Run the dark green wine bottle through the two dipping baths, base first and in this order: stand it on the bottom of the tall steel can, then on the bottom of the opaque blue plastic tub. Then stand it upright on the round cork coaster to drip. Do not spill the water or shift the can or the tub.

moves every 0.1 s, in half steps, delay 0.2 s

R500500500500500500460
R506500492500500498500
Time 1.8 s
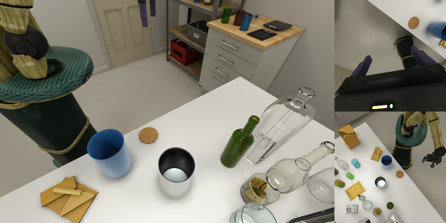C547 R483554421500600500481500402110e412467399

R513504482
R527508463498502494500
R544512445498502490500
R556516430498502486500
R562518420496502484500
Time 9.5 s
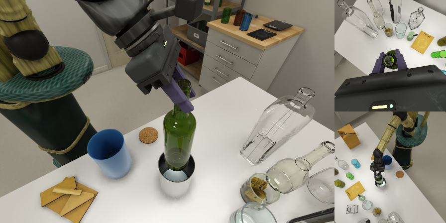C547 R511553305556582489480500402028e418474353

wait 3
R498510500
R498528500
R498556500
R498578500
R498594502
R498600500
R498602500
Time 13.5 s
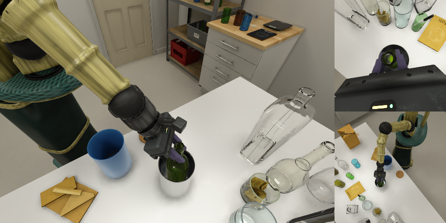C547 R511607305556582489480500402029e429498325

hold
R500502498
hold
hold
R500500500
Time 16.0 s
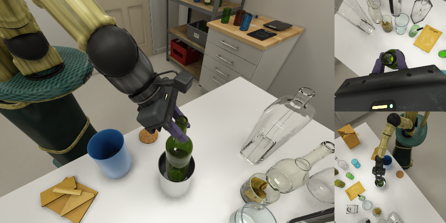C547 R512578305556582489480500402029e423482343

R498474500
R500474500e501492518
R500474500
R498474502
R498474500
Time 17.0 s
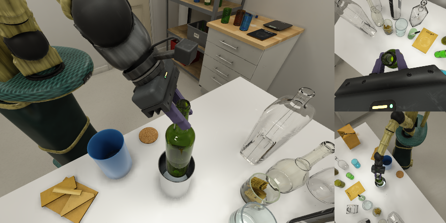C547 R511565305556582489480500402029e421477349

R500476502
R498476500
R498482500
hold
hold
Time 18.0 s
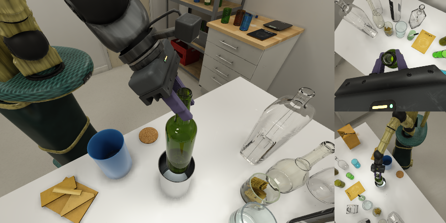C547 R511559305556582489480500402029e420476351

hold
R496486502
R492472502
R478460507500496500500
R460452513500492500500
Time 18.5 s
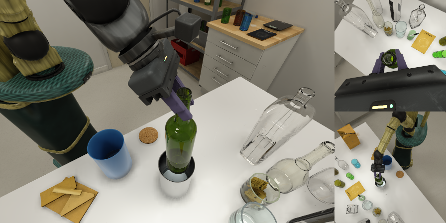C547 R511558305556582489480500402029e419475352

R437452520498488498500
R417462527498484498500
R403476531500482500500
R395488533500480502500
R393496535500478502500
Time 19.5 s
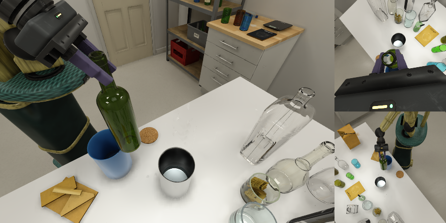C547 R466547318557582505509500400029e388462372

R433530520500486500500
R456542511502492500500
R478560505502496500500
R494580502
R498596500
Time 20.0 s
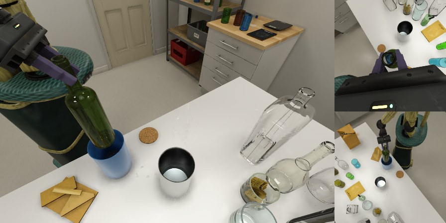C547 R448555324556582512522500402029e385462373

R498606500
R498606498
R500604500
R500598500
R498584500500500500500
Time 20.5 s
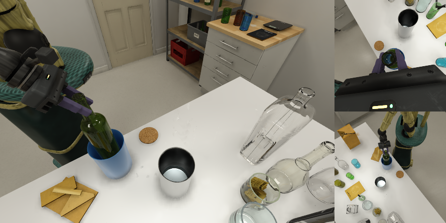C547 R447583324556582513522500403029e394469348

R498566500e510544424
R498552502
R498534502
R498522502
R498516504502500500500e528512495
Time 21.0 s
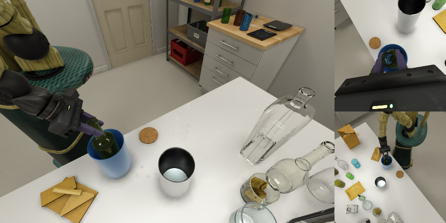C547 R447603324556582513522500403029e398480329

R498514502e566510514
R500508500e571506524
Re538506513
hold
hold
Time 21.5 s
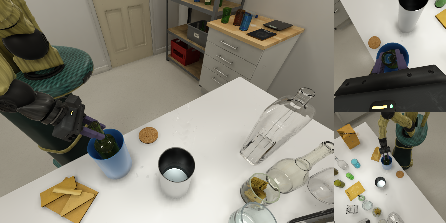C547 R447606324557581513523500403029e409481332

hold
R500510500498500504515
hold
hold
hold
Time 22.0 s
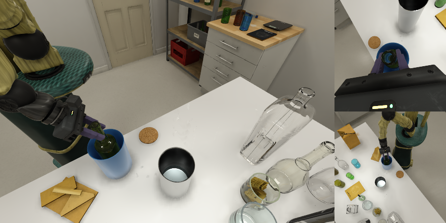C547 R447607324556582513523500403044e410482332

hold
R500500500
hold
hold
hold
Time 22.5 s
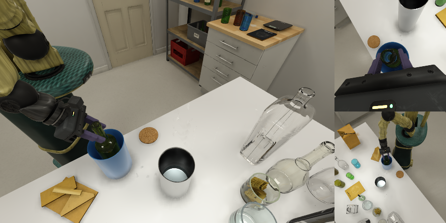C547 R447608324556582513523500403044e410482332

R500500500500500500460
R500500500500500500460
R500498500500500500468
hold
hold
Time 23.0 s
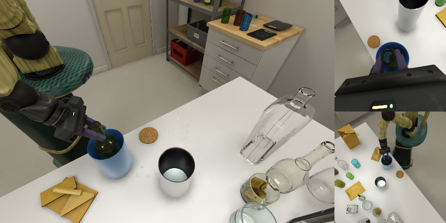C547 R447608324556582513523500403029e410482331

hold
hold
hold
hold
hold
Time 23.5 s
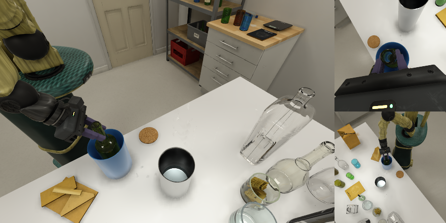C547 R447608324555582513523500403029e410482332

R498484500
R498470500
R498458500500500498500
R498448502
R500446500
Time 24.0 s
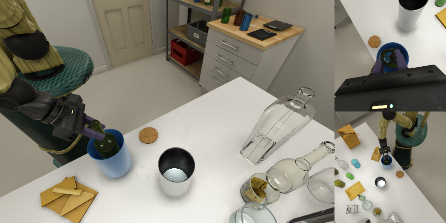C547 R447604324555582513523500403029e407478336

R500450500
R500456500
R500462500
R498468500
R498472500500500500500
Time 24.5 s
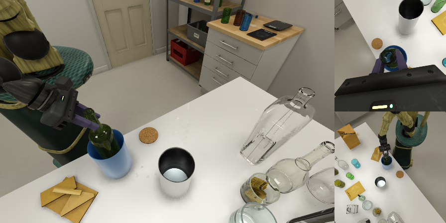C547 R447591324556582513523500403029e401470347

R500474500
R500476500
R498474500
R498474500
R500474500
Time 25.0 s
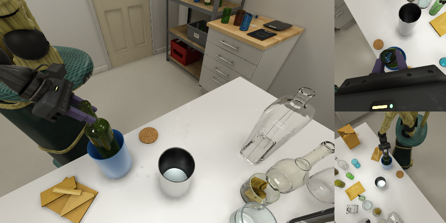C547 R447584324555582513523500403029e398467353

R500476500
R498476500
R498474500
R500474500
R500474500
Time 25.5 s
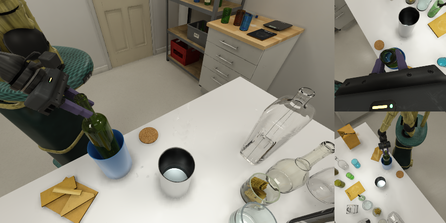C547 R447578324555582513522500403029e395465359

R498474500
R498474500
R500474500
R500476500
R500474500
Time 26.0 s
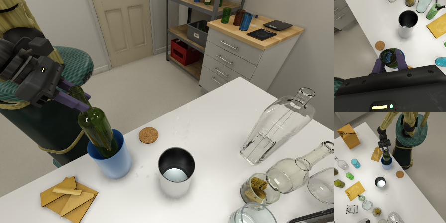C547 R447572324556582513523500403029e392464364

R498474500
R498474500
R498476500
R500476500
R500474500
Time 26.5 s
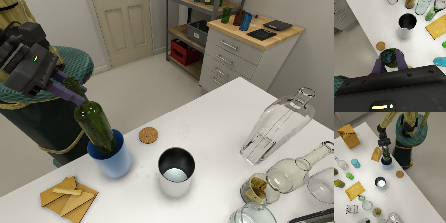C547 R447566324556582513522500403029e389462368

R498474500
R498476500
R500484500
hold
hold
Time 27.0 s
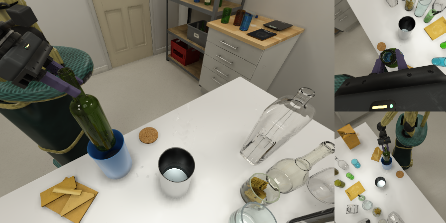C547 R447560324556582513522500403029e387462372

hold
R500484504
R504468508500498500500
R513458522500496500500
R523456535500494498500
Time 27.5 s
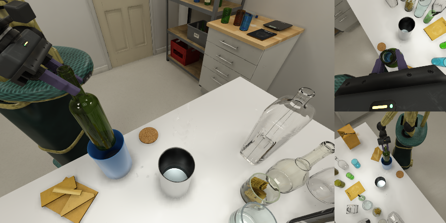C547 R448558325556582513523500403029e386461374

R538462553500492498500
R548472567500488500500
R552490570500488500500
R554506572500488498500
R550528571500488498500
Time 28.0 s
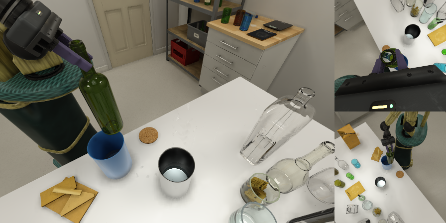C547 R457549338554582518531500405029e383461381

R548546567500488500500
R544564561502488500500
R540576553502490500500
R531586543502492500500
R525592535502494500500
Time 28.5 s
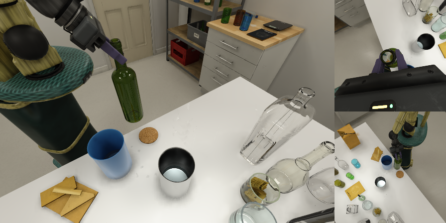C547 R471561356553582523541500409029e392462375

R519594525500496500500
R512592516500496500500
R504590508
R500586504
R498568500500500500500
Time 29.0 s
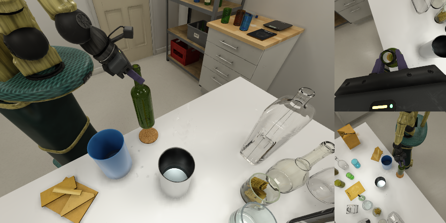C547 R477587365551582526545500411029e414470360

R498544500
R496520500
R496504500
hold
hold
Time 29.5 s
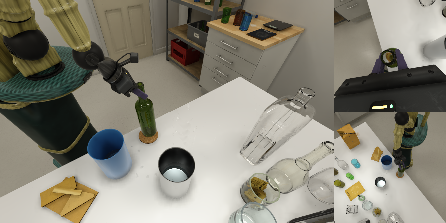C547 R477601365551582526545500411029e425477355

R494508498
R490518496
R494522498e530518509
R498520500e541518527
R498518502e539516527
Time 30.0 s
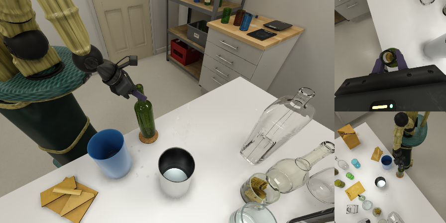C547 R476604364551582526545500411029e429479355

R498514500e529514521
Re512508514
hold
R498504500
hold
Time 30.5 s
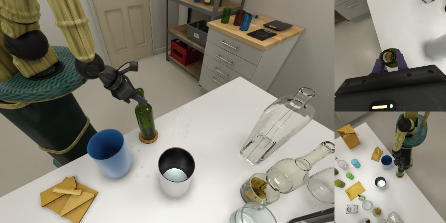C547 R476607364552582526546500411029e435482360

R498506498500500502540
R498506498500500502540
R500504500500500500540
R500500502500500500523
hold
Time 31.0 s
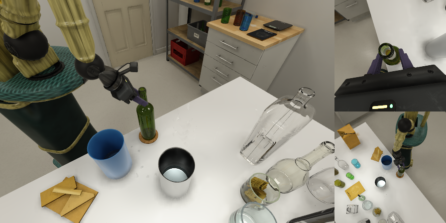C547 R476608364551582526545500411067e436482360

hold
hold
hold
R498498498
R496488498
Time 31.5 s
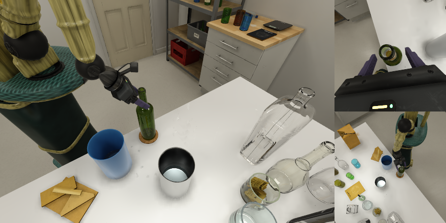C547 R476608364551582526545500411080e436482360

R492474496
R484452492
R476434491
R472418489
R470412487
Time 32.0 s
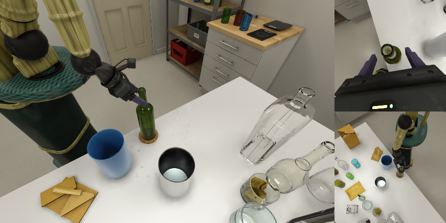C547 R473600363551582526545500411080e424474362

R472416487
R476426489
R482446493500500502500
R490466494
R498484496
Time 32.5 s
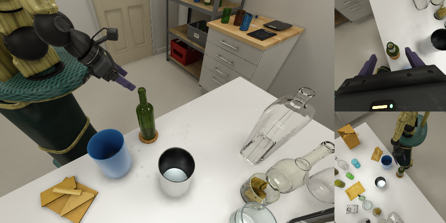C547 R466578360552582526545500411080e400464372

hold
R500500500
hold
hold
hold
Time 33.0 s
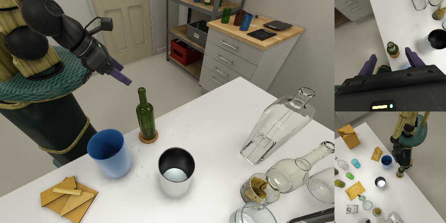C547 R465575359551582526545500411080e399463373

hold
hold
hold
hold
hold
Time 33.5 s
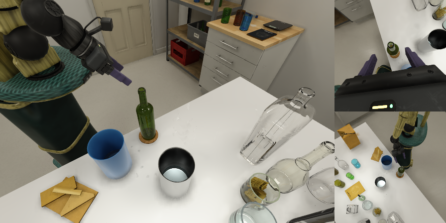C547 R465575359551582526545500411080e399463373

hold
hold
hold
hold
hold
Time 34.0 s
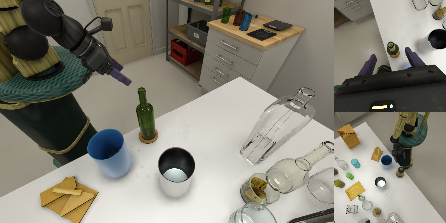C547 R465575359551582526545500411080e399463373

hold
hold
